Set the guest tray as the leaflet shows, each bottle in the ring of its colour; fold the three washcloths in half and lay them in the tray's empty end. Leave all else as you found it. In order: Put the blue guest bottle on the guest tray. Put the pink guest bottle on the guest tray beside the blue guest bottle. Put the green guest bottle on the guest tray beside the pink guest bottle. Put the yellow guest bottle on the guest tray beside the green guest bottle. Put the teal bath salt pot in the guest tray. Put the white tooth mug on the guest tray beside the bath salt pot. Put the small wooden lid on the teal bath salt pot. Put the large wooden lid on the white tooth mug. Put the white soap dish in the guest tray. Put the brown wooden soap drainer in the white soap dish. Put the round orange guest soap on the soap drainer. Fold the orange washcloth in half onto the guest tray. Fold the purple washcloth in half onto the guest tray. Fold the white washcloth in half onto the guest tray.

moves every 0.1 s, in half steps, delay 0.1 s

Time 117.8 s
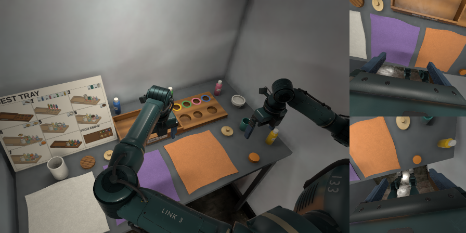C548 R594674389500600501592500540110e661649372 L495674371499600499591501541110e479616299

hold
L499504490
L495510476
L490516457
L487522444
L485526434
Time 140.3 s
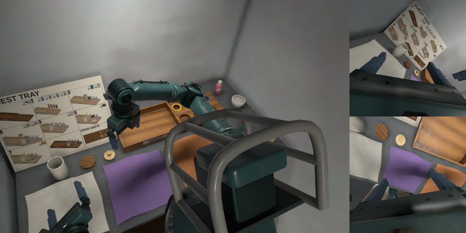C548 R468674376499600500553500585110e525652411 L425687324449523582565448555110e478721225

R503510564506502507460e550478521
R504512576507502509463e560470522 Le509490495
R504518587506502511500e567476520
R503518593508502512500 Le497504503
R503516595508502512500
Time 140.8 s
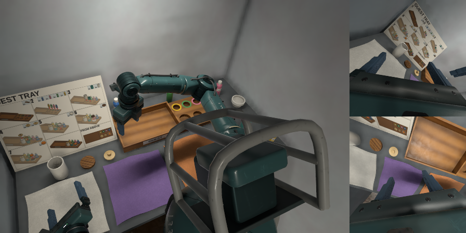C548 R468677390494600505554500584074e538646417 L425687324449523583565448555110e478721225

R503518593508502512500
R499524593508502512500
R490524594510502513500
R481526590508502512500
R474530585507502509500
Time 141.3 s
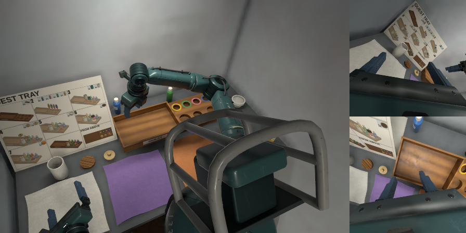C548 R468683417482598512555500583060e549648419 L425687324449524582565448555110e478721225

R465534581508502508500
R457538575508500508500
R450540570506500507500
R447540567505502509500
R449536558
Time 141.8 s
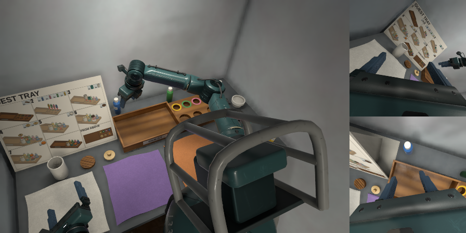C548 R460691436476596517556499583060e545652418 L425687324449524582565448555110e478721225

R455532548504502506500
R464524537
R475516526503500503500
R486508512503500503500
R495502502
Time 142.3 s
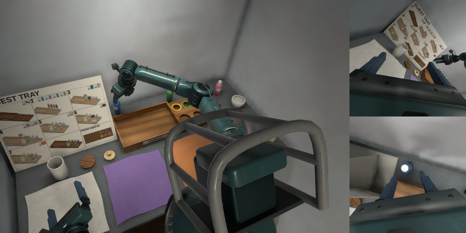C548 R449699450472594520557499582060e535655415 L425687324449524582565448555110e478721225

hold
hold
R495510502
R489524504
R484540506
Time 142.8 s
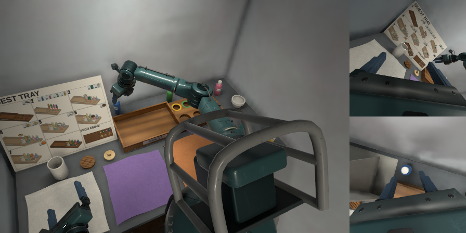C548 R448700451471593521557499582060e534656415 L425687324449523583565448555110e478721225

R481550509
R479556508
R479554508
R484540506
R491524505
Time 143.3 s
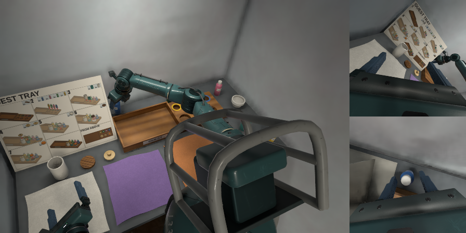C548 R443713453471593521557499582060e528661412 L425687324449524582565448555110e478721225

R497512503
hold
hold
hold
R500498500500500500496
hold
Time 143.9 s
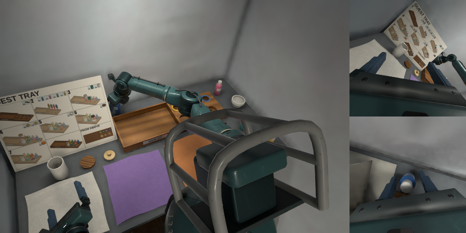C548 R442716453471593521557499582060e526662411 L425687324449523582565448555110e478721225

R500500500500500500496
hold
R500500500500500500496
R500500500
R500500500500500500496
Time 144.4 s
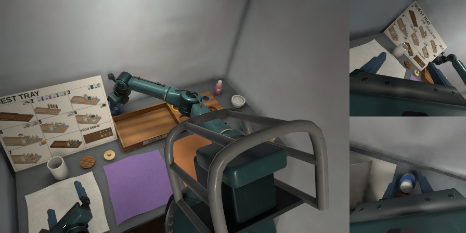C548 R442716453471593521557499582048e526662411 L425687324449523582565448555110e478721225

hold
R500500500500500500496
hold
R500500500500500500496
hold
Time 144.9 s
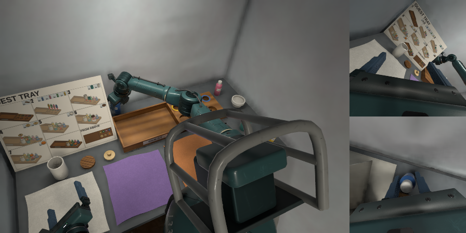C548 R442716453471593521557499582040e526662411 L425687324449523582565448555110e478721225

R500500500500500500496
hold
R500500500500500500496
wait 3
R506482501
R513464499
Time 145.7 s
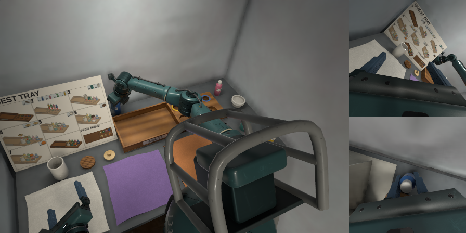C548 R442716453471593521557499582033e526662411 L425687324449523582565448555110e478721225

R524442500
R532432496
R545428496498498499500e549468523
R559438495498496499500
R573456492498488499500
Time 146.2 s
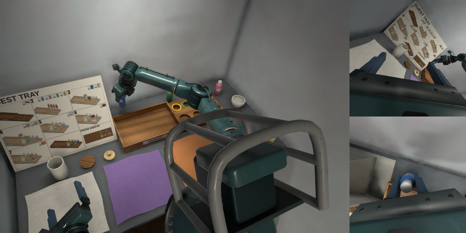C548 R450700453471593521556499583033e534657415 L425687324449523583565448555110e478721225

R583474490498480499500
R587484490500476500500
R589490491500478500500
R590490489498478499500
R592492490498478499500
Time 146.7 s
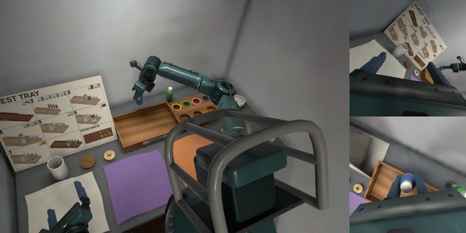C548 R470694451468593517543499590033e558655419 L425687324449523583565448555110e478721225

R590492493498478499500
R590492500498478499500
R586494509500476500500
R582498518500474500500
R580502526498472499500
